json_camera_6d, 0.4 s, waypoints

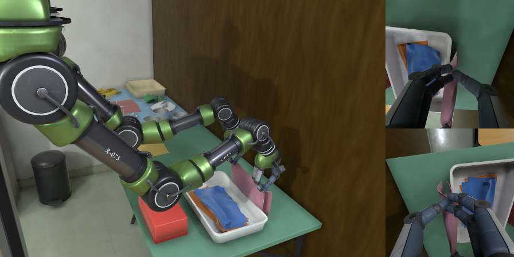R 243 202 1017, -4 92 39, -92 12 -38, 0, tips 0 -9 142, 12 4 143, -12 -5 144. L 160 127 1182, -4 92 40, 92 -13 38, 0, tips 0 14 143, 12 -4 143, -12 1 146. Base. Camera 1523, 3 -92 -40
{"right": {"position": [0.243, 0.202, 1.017], "rotation": [0.396, 0.377, -0.838, -0.918, 0.124, -0.378], "gripper": 0.000, "thumb": [0.000, -0.009, 0.142], "index": [0.012, 0.004, 0.143], "middle": [-0.012, -0.005, 0.144]}, "left": {"position": [0.160, 0.127, 1.182], "rotation": [-0.401, -0.377, 0.835, 0.915, -0.125, 0.383], "gripper": 0.000, "thumb": [0.000, 0.014, 0.143], "index": [0.012, -0.004, 0.143], "middle": [-0.012, 0.001, 0.146]}, "base": [0.000, 0.000, 0.000]}

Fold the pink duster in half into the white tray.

{"right": {"position": [0.211, 0.211, 1.008], "rotation": [0.396, 0.376, -0.838, -0.917, 0.123, -0.379], "gripper": 0.000, "thumb": [0.000, 0.003, 0.137], "index": [0.012, -0.003, 0.140], "middle": [-0.012, -0.015, 0.138]}, "left": {"position": [0.128, 0.136, 1.173], "rotation": [-0.401, -0.378, 0.835, 0.915, -0.123, 0.384], "gripper": 0.000, "thumb": [0.000, -0.001, 0.137], "index": [0.012, 0.002, 0.140], "middle": [-0.012, 0.015, 0.138]}, "base": [0.000, 0.000, 0.000]}
